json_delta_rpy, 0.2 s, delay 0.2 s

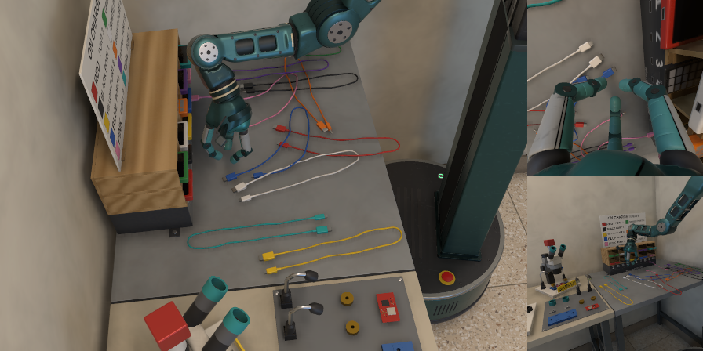R 504 271 92, 15 9 -98, 86 -51 9, 25, tips 0 -23 153, 14 8 153, -20 11 153. Base. Camera 245 1081 1058, 13 -61 -78, -99 -14 -6

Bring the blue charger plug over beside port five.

{"arm": {"position": {"x": -0.2, "y": -0.1, "z": -10.3}}}
